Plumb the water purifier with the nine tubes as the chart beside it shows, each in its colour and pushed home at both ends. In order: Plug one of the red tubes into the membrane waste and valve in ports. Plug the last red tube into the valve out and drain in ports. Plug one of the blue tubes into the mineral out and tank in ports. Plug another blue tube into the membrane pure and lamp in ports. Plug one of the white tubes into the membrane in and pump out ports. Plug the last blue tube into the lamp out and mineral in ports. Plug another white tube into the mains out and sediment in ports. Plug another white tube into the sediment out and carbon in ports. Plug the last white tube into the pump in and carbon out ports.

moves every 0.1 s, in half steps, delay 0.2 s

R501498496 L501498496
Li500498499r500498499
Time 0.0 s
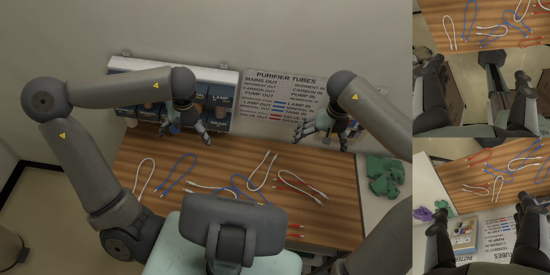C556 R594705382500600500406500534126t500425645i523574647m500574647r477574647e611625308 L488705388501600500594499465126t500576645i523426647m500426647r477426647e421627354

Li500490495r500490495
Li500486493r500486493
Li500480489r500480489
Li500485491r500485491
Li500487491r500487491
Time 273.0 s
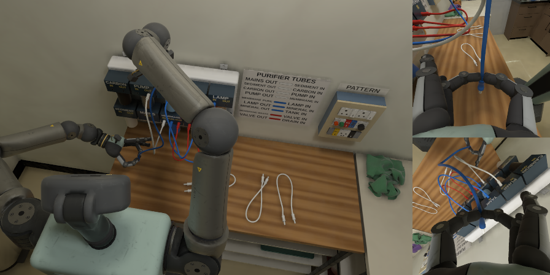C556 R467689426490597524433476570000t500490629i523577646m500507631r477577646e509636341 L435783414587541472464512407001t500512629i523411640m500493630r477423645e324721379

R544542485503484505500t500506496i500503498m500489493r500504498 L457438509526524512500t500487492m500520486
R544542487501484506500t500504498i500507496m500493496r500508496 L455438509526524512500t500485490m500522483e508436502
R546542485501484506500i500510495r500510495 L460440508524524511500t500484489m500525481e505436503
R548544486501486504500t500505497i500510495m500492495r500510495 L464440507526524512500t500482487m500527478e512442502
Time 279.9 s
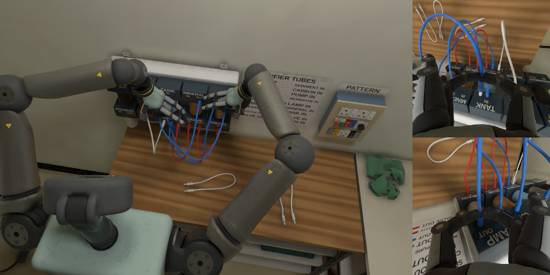C556 R523737438459590516410457508001t500489631i523587641m500507632r477587640e559671349 L465725424525597505406524524001t500512629i523412641m500493631r477423646e379652381

hold
Rt500519486i500498501m500474478r500499501
hold
Rt500519485i500498501m500473477r500498501
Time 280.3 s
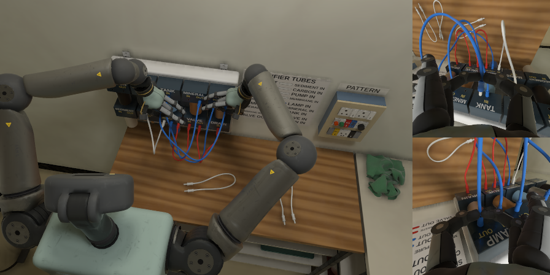C556 R523737438459590516410457508000t500489631i523585641m500507632r477585641e560671348 L464725424525597505406524524001t500512629i523412641m500493631r477423646e379652381

hold
R497496495t500520484i500498501m500472475r500498501
hold
Rt500521484i500498501m500471474r500498501
hold
R496498497t500522482i500498501m500470472r500498501
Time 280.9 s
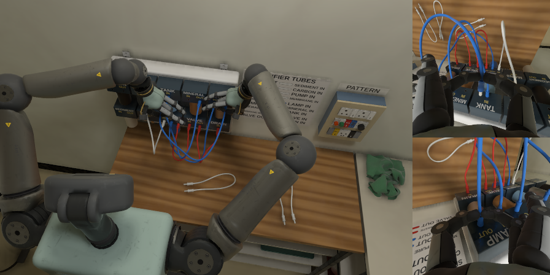C556 R523737438459590516410457508000t500489631i523583642m500507632r477583643e560671348 L464725423525597505406524524001t500512629i523412641m500493631r477423646e379652380

hold
Ri500497501m500469471r500498501
Rt500523481m500468470r500498501
Ri500498501r500498501
Rt500520484i500502499m500471474r500501499
Rt500510491i500512494m500485487r500511494
Rt500499497i500520488m500502496r500521487
Rt500495499i500518489m500508499
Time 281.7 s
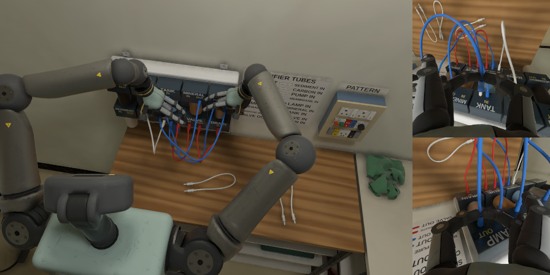C556 R523737438459590516410457508000t500489631i523579644m500507632r477579644e560671348 L464725423525597505406524524001t500512629i523412641m500493631r477423646e379652380

Rt500494499i500513490m500509499r500513490
Rm500507501
R498498498m500502500
Rt500499500
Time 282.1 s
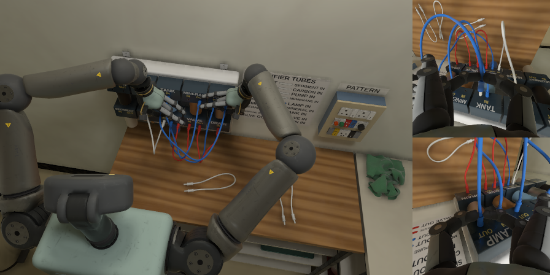C556 R523737438459590516410457508009t500486629i523599632m500513630r477599632e560671348 L464725423525597505406524524001t500512629i523412641m500493631r477423646e379652380

R502486490t500498500m500502500
R511464478
R521440468
R527424461
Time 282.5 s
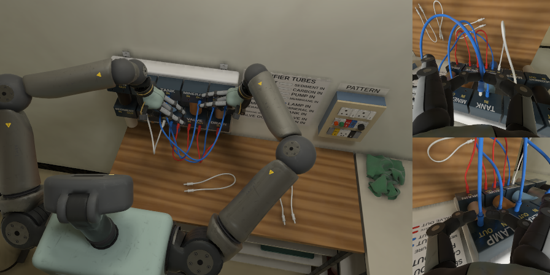C556 R523736437459590516410457507015t500483629i523602629m500515630r477602629e560671347 L464725423525597505406524524001t500512629i523412641m500493631r477423646e379652381

R528432447499502504500 L503502495
R527454430500502508500 L513510495
R522490417501502513500 L526518493500498500500
R515524411503504515500e571550417 L533524490498496500500
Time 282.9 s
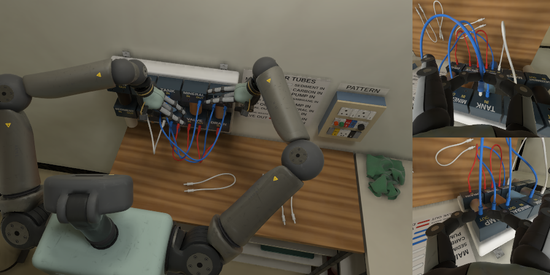C556 R529722429458589517411456508018t500482629i523602629m500517630r477603629e563665339 L465725423525597505406524524001t500512629i523412641m500493631r477423646e379652381

R508546414503504517500e567568416 L535528491498496500500
R501554416502504519500e560580421 L535528491500496500500
R498560422501504516500 L532528494500496500500
R497566428501504515500 L531526500498494500500
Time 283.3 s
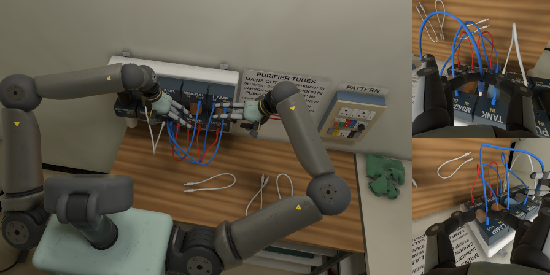C556 R533726410449584520416446509018t500482629i523602629m500517630r477603629e578676320 L472730422525597504405524522001t500512629i523412641m500493631r477423646e384655383

R496572434501502515500 L529526510
R495576438501502513500 L529522518500498498500
R493578443502502511500 L525518528500498498500
R489580447502502511500 L519514535500498500500
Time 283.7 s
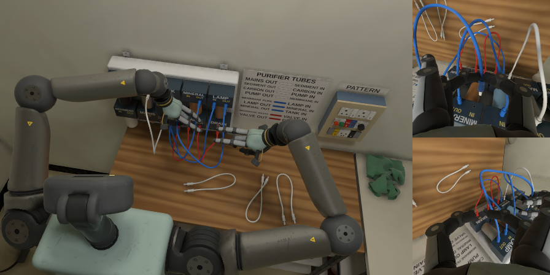C556 R533741395440576522424436511018t500482629i523602629m500517630r477603629e587696303 L479737422525597504405524518001t500512629i523412641m500493631r477423646e392658386

R479582453500502508500 L514508540
R469584461501502506500 L507504542
R466570475 L504502538
R470550486 L501502527
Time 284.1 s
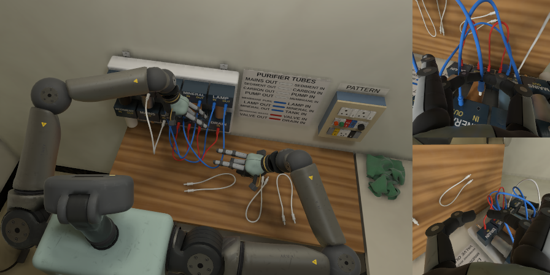C556 R530759384434571524429430511018t500481629i523602629m500517630r477603629e588712290 L485740430525597504404523517001t500512629i523412641m500493631r477423646e400662388

R481528494 L499500514
R491512496
hold
L498496498
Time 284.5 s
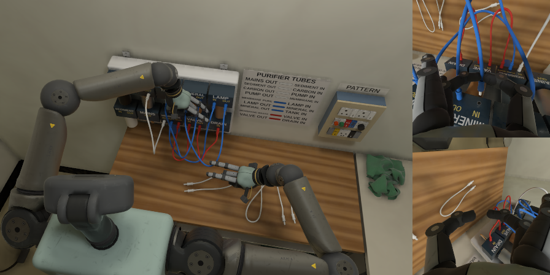C556 R525771380433570525430429511018t500481629i523602629m500517630r477603629e588715287 L486741437525597504404524517001t500512629i523412641m500493631r477423646e404664388

hold
hold
hold
hold
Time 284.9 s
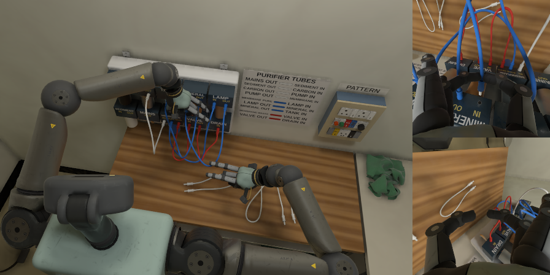C556 R525771380433570525430429511018t500481629i523602629m500517630r477603629e588715287 L486741437525597505404524517001t500512629i523412641m500493631r477423646e405664388

R496498497
R494498499 L495498497
hold
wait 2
L496490509
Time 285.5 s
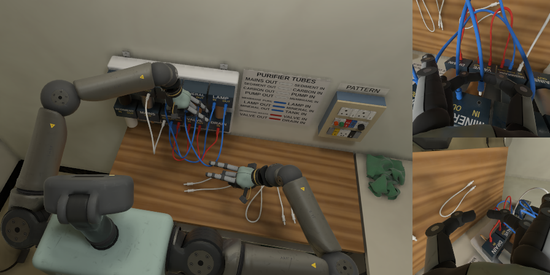C556 R524771380433570525430429511018t500481629i523602629m500517630r477603629e588715287 L486741437525597505404524517001t500512629i523412641m500493631r477423646e404664388

L498484520
L500488518
L499496512
L500502510
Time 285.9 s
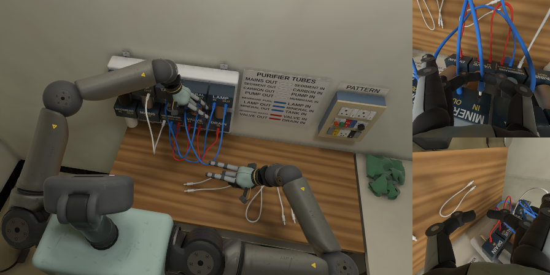C556 R524771380433570525430429511018t500481629i523602629m500517630r477603629e588715287 L486739440525597505404524517001t500512629i523412641m500493631r477423646e406664388

L500502510
L498496508502506498500
L498490508504510499500
L498490510502508500500t500488492i500499499m500520487
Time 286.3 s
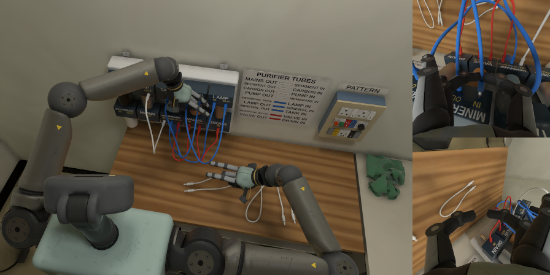C556 R524771380433570525430429511018t500481629i523602629m500517630r477603629e588715287 L486739443525597505404524518001t500512629i523412641m500493631r477423646e409665388

L501494513t500486490m500522483r500499499
L503496513t500484489m500525481
L501496513t500482487m500527478
L498496512t500480485m500529475
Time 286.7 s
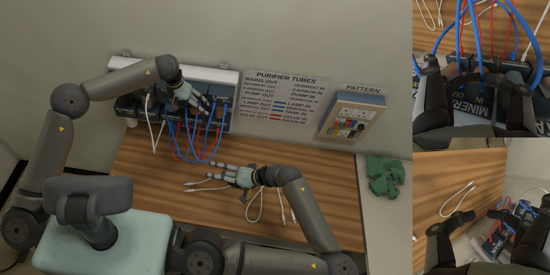C556 R524771380433570525430429511018t500481629i523602629m500517630r477603629e588715288 L487738444525597504405523522001t500512629i523415642m500493631r477423645e411666387

Lt500479484m500530473
hold
L500498510
L500498510
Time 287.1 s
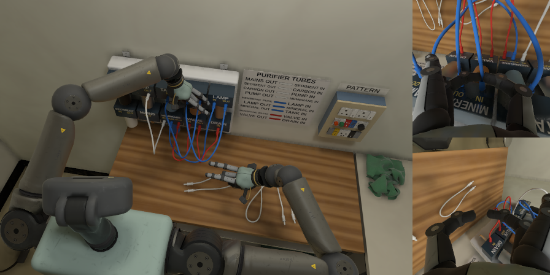C556 R524771380433570525430429511018t500481629i523602629m500517630r477603629e588715288 L487738444525597504405523522000t500512629i523416643m500494630r477422645e412666387

L501502515
L502506521
L501504523
L502500521
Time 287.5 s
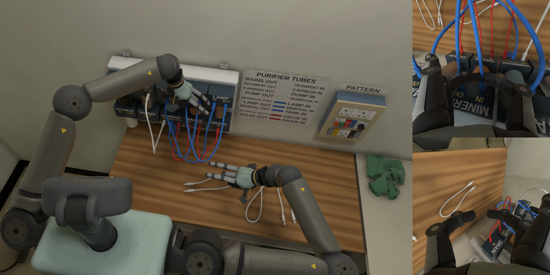C556 R524771380433570525430429511018t500481629i523602629m500517630r477603629e588715288 L487738445525597504405523522000t500512629i523416643m500494630r477422645e413667387

L501496525
L501492527
L500488529
L500486531502500498500
